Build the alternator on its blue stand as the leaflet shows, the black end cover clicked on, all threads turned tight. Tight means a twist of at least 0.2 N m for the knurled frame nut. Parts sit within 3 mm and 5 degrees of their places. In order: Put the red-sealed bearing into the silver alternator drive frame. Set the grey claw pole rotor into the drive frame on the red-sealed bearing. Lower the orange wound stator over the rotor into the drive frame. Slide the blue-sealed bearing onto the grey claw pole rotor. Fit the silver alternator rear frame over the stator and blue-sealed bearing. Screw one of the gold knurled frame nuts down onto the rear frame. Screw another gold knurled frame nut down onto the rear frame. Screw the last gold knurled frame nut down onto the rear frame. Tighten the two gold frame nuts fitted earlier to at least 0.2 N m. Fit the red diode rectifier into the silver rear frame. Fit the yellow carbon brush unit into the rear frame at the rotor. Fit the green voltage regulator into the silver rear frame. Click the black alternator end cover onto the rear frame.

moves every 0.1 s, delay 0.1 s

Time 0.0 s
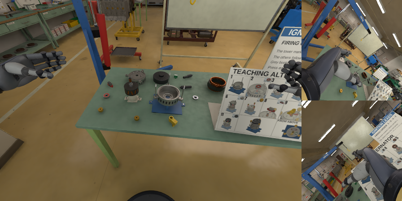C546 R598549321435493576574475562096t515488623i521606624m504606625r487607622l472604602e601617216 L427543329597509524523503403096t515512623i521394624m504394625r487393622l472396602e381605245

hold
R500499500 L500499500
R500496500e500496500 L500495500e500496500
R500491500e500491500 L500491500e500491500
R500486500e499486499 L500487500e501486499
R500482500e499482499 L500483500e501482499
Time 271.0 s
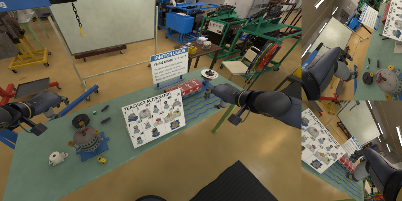C546 R570598341506591540447469579039t515520624i524574626m506574626r490540566l479539560e636554245 L403598331486592538466531411026t515482624i515425625m506456574r490460566l479461560e365580223

B457496582
B458496581
B460497575
B463497568
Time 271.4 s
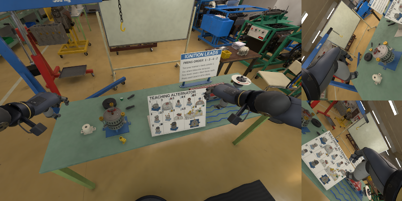C546 R570598342506591540447469579039t515520624i524574626m506574626r490540566l479539560e637554246 L403598331486592538466531411026t515482624i515425625m506456574r490460566l479461560e366581223

R502501501 B467498561
B472498551
L501500501 B478498539
R501501501 B484499529
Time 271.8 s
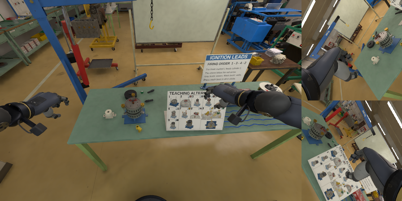C546 R570598342506591540447469579039t515520624i524574626m506574626r490540566l479539560e636554246 L403598331486592538466531411026t515482624i515425625m506456574r490460566l479461560e366581223

L502501503 B491499515
R503501502 L503501504 B499499506
B509499507
L500500503 B520499518
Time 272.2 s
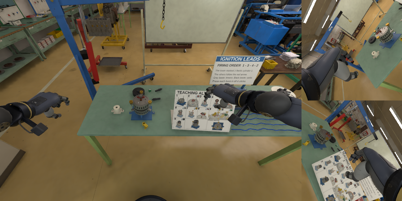C546 R571597342506591540447469579039t515520624i524574626m506574626r490540566l479539560e637554246 L404598332486591538466531412026t515482624i515425625m506456574r490460566l479461560e365580224

R498502504 B532500531
B542501542
L497503504 B551502550
B559502556
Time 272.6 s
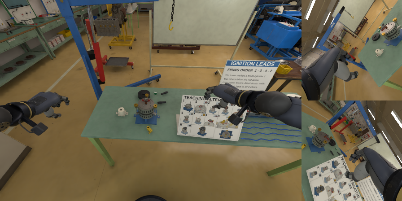C546 R570598342506591541447468579039t515520624i524574626m506574626r490540566l479539560e636554247 L403598332486591538466531411026t515482624i515425625m506456574r490460566l479461560e365580225

L499501501 B564503560
R499500501 B567504564
B568504565
B566504561
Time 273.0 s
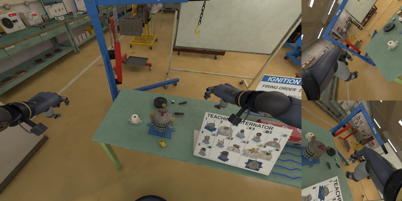C546 R570598342506591540447469579039t515520624i524574626m506574626r490540566l479539560e636554246 L403598331486592538466531411026t515482624i515425625m506456574r490460566l479461560e365580223

B562503557
B556503552
B548503545
B538502536
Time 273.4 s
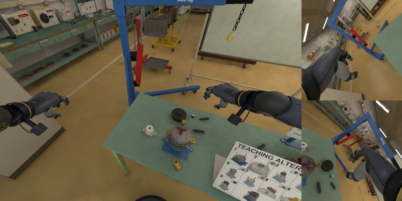C546 R570598341506592540447469579039t515520624i524574626m506574626r490540566l479539560e636553245 L403598331486592537466531411026t515482624i515425625m506456574r490460566l479461560e365580222

R501498496 B528501523
B516501512
R502498496 L502498497
hold
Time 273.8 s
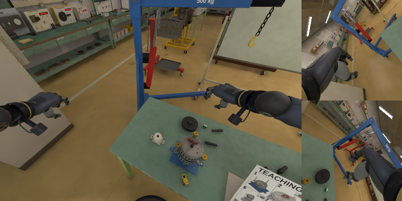C546 R571598341506592540447469579039t515520624i524574626m506574626r490540566l479539560e637553244 L403598331486592537466531411026t515482624i515425625m506456574r490460566l479461560e366580222

hold
hold
hold
hold
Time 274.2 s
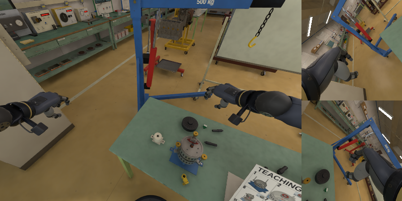C546 R571597342506591540447469579039t515520624i524574626m506574626r490540566l479539560e636553246 L403598332486591538466531411026t515482624i515425625m506456574r490460566l479461560e365580224

R500501500
hold
hold
hold
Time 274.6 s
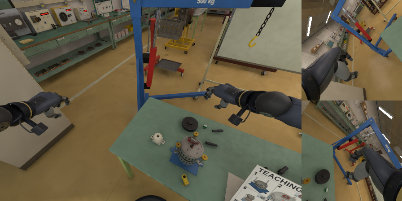C546 R571598341506591540447469579039t515520624i524574626m506574626r490540566l479539560e636553245 L403598332486592538466531411026t515482624i515425625m506456574r490460566l479461560e365580223

hold
Rt500497501i500504501m500497498
Rt500488502i498514502m499483488
Rt500478501i495524500m499475472
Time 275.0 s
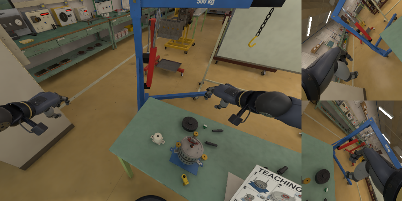C546 R571598341506591540447469579040t515519625i524575626m506573625r490540566l479539560e636553245 L403598332486592538466531411026t515482624i515425625m506456574r490460566l479461560e365580223

Rt500474498i494525497m500475459
Rt500480497i494517496m501488464
Rm501496482
Rm501499494
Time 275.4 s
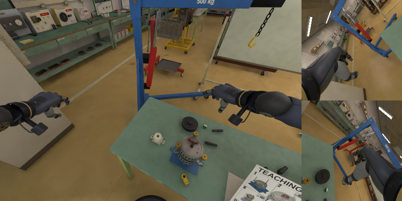C546 R571598341506591540447469579067t515492624i517603625m506544583r490540566l479539560e636553245 L403598332486592538466531411026t515482624i515425625m506456574r490460566l479461560e365580224

Rm500500497
R499500500t500503501i499492502
R488500499500497500500t500511502i499483502
R475500498500494500500t500516501i500484501
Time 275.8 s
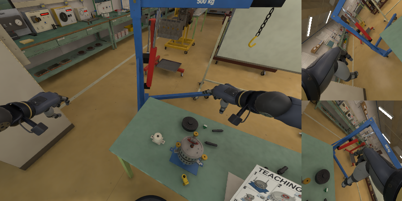C546 R570598341506591540447469579068t515489623i515601625m506544575r490540566l479539560e636553245 L403598332486592538466531411026t515482624i515425625m506456574r490460566l479461560e365580224

R462500498500491499500i500489500
R454500499499489499500t500509500i500490500
R449500499499488499500t500512500i500489500
R448499498500487499500t500513500i500489500
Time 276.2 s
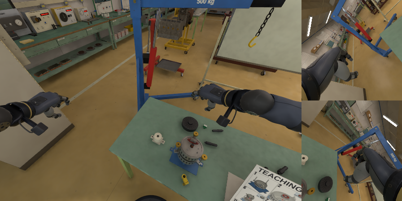C546 R553598341501592540436470571043t515506625i515583626m506544575r490540566l479539560e634557255 L403598332486592538466531411026t515482624i515425625m506456574r490460566l479461560e365580224

R448499494500485499500t500510500i500495500
R450499490500484498500t500499500e483505535
R456500485500483497500t500502499i500493499m500500499r500500499l500500499e485500529
R463500481500482497500t500501500i500497500r499500500l499500500
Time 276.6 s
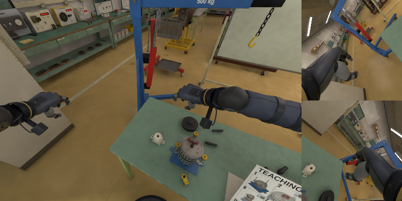C546 R531598338495592539421472555030t515515625i515576626m506543575r490540566l479539560e627561271 L403598332486592538466531411026t515482624i515425625m506456574r490460566l479461560e365580223

R471500477500481497500t500505500l500500501
R479500475500482497500t500502500i500499500m500500501l500500501
R487500472500482496500t501508499i501492498m500500499r500500499l501500499
R493500469500482495500t500502500i500500499m500500501r501500500l500500499
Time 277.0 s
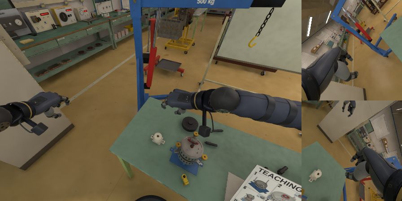C546 R520598328490592537408477532024t515519624i515572625m506543574r489540566l478539560e623560278 L403598332486592538466531411026t515482624i515425625m506456574r490460566l479461560e365580223

R499502467500482494500i500502500
R504507465500483494500
R510520467500485494500
R515533469500487495500
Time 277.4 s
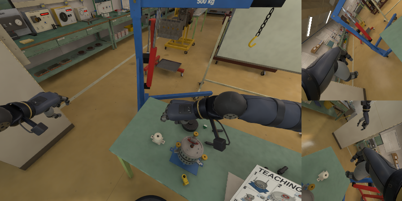C546 R520600314488593535401485507022t515521624i516572625m506543575r490540566l478539559e625558276 L403598332486592538466531411026t515482624i515425625m506456574r490460566l479461560e365580223

R517542475499490496500
R517546480500492497500
R516548483500494498500
R516548483500495498500
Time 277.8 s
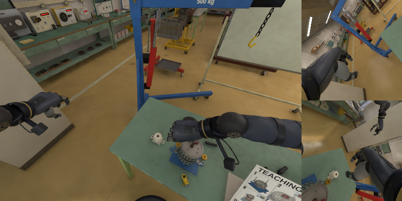C546 R526618304488593534401490493022t515521624i516572625m506543575r490540566l478539559e629561267 L403598332486592538466531411026t515482624i515425625m506456574r490460566l479461560e365580224

R516548483500495498500
R516548484500495498500e502507491
R516548484500495497500e501507495
R517548484501495497500e499509496
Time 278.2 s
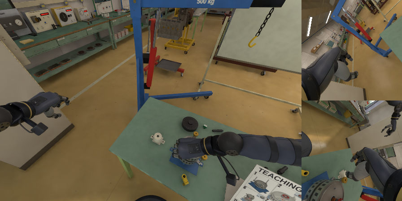C546 R533639297489594533401493485022t515521624i516572625m506543575r490540566l478539559e631565261 L403598332486592538466531411026t515482624i515425625m506456574r490460566l479461560e365580224

R516548483501495498500
R516548483500495498500
R516548483500494498500
R516547484500494498500
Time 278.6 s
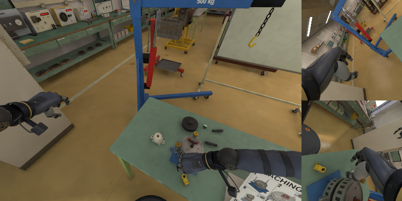C546 R540659289489594533403497478022t515521624i516572625m506543575r490540566l478539559e631569260 L403598332486592538466531411026t515482624i515425625m506456574r490460566l479461560e365580224

R516544485500495498500
R514539487500496498500
R509532491
R505524495501499499500
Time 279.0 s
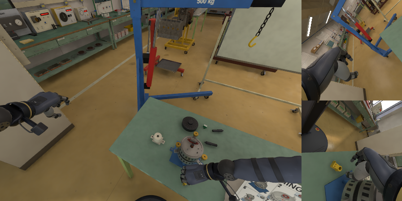C546 R546677283490594532404499471022t515521624i516572625m506543575r490540566l478539559e628574263 L403598332486592538466531411026t515482624i515425625m506456574r490460566l479461560e365580223

R502514497
hold
hold
hold
R501509499499500500500
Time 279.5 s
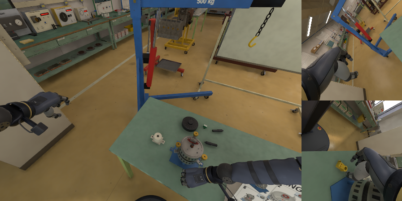C546 R547682282490594533404500471022t515521624i516572625m506543575r490540566l478539559e626578265 L403598332486592538466531411026t515482624i515425625m506456574r490460566l479461560e365580224

R502519498
R501521499
R501518500
R500514499
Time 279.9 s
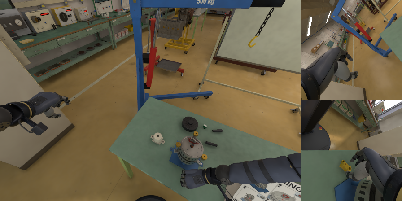C546 R547688282490594532404500471022t515521624i516572625m506543575r490540566l478539559e623580269 L403598332486592538466531411026t515482624i515425625m506456574r490460566l479461560e365580223

R500509500
R500505500
R500501500
hold
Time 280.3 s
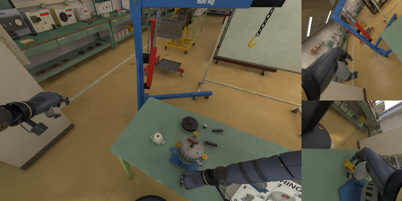C546 R547693282490594532404500471022t515521624i516572625m506543575r490540566l478539559e621582272 L403598332486592538466531411026t515482624i515425625m506456574r490460566l479461560e365580224

hold
Rt500504500i500497500
Rt500505500
Rt500505500i500497500
Rt500505500i500497500
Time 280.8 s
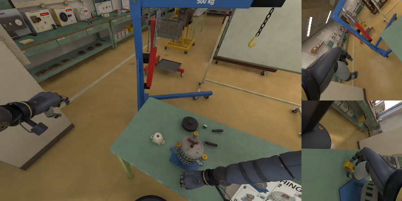C546 R547693282490594532404500471018t515524624i516570625m506543575r490540566l478539559e621582271 L403598332486592538466531411026t515482624i515425625m506456574r490460566l479461560e365580224

Rt500504500i500497500
Rt499504500i499497500
Rt499504500i499497500
Rt500504500i500496500
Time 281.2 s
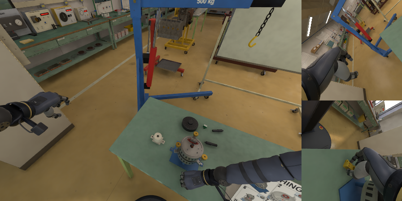C546 R547693282490594532404500471011t515529624i516567625m506543575r490540566l478539559e621582271 L403598332486592538466531411026t515482624i515425625m506456574r490460566l479461560e365580223

Rt500505500i500496500
Rt500505500i500496500
Rt500504499i500496499m500500499
Rt501510497i501490497m500500497r500500498l501500498
Rt502516494i503484495r500500497
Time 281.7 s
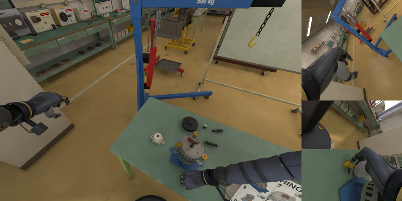C546 R547693282490594532404500471006t515533625i515565626m506543574r490540566l478539559e621582271 L403598332486592538466531411026t515482624i515425625m506456574r490460566l479461560e365580224

Rt502516494i503484495m500500497l501501497
R500498500t502517494i503483494m500500497r500500497
R500489500m500500497r500500497l500500498
R500479500m500500497l500500498
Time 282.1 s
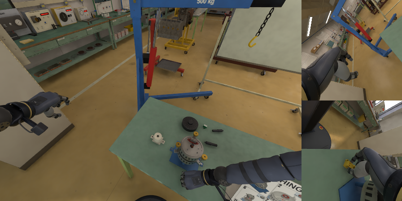C546 R547692282490594532404500471004t515534624i516564625m506543570r491540563l479540556e621582271 L403598332486592538466531411026t515482624i515425625m506456574r490460566l479461560e365580223

R500476500m500500497r499500497l500500498
R500480500
R500488500m500500497r500501497l500501498
hold
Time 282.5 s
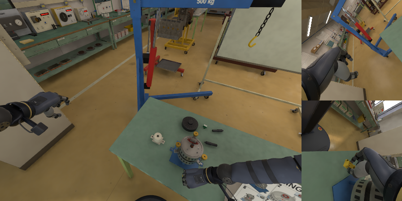C546 R547683282490594532404500471004t515534624i516563625m506544567r490540559l479540554e625578267 L403598332486592538466531411026t515482624i515425625m506456574r490460566l479461560e365580224

Rm500500497r500501498l500501498
hold
R500498500
R500488502500501500500m500501499r500501499l500501499
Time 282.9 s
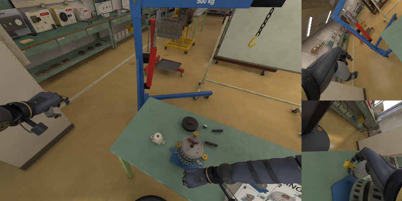C546 R547683282490594532404500471004t515534624i516563625m506544563r490541557l478541551e626577266 L403598332486592538466531411026t515482624i515425625m506456574r490460566l479461560e365580223

R501475504500503500500
R501464506499505500500
R501456507499506500500m500501500r499501499
R501452509500507500500
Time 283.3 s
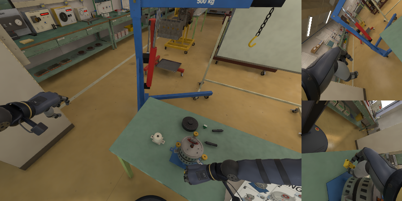C546 R548673283491594532403500475005t515534624i516563625m506545563r490542556l478542551e630572260 L403598332486592538466531411026t515482624i515425625m506456574r490460566l479461560e365580223

R501450509499507500500
R500450510499507500500
R501452511499508500500
R502462516499512500500
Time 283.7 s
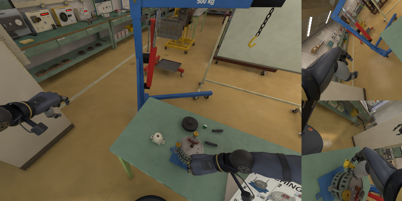C546 R548652287495595532401500484005t515534624i516563625m506545563r490543556l478542551e635562251 L403598332486592538466531411026t515482624i515425625m506456574r490460566l479461560e365580224

R502474520499515500500
R503488523499517500500
R503496524500518499500
R503500524501518499500
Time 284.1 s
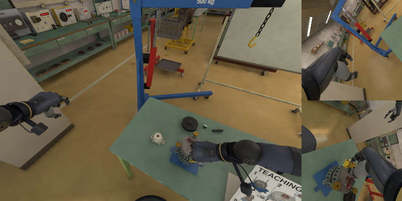C546 R550640296502595531400500508005t515534624i516563625m506545563r490543556l478542551e636559248 L403598332486592538466531411026t515482624i515425625m506456574r490460566l479461560e365580224

R502500524501518500500
R503500523501518500500
R503500522501517500500
R503502520502515500500
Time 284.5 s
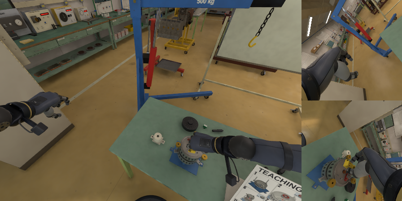C546 R551640306511595530406500534005t515534624i516563625m506545563r490543556l478542551e635562251 L403598332486592538466531411026t515482624i515425625m506456574r490460566l479461560e365580224

R502504516502512500500
R501509509501507500500
R500513503500503500500
R500510499
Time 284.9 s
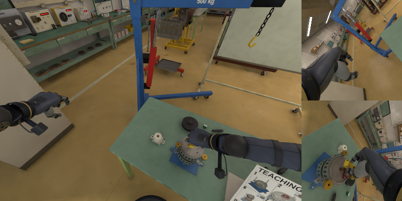C546 R552643312515594529412500547005t515534624i516563625m506545563r490543556l478542551e633566255 L403598332486592538466531411026t515482624i515425625m506456574r490460566l479461560e365580223

hold
hold
hold
R502499497t503517494
R504499495501501499500
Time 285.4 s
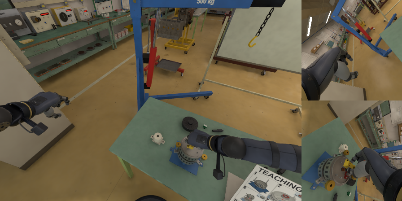C546 R552645312515594529412500547005t515534624i516563625m506545563r490543556l478542551e633567255 L403598332486592538466531411026t515482624i515425625m506456574r490460566l479461560e365580223

R503500495
R501500498500500500500
hold
hold
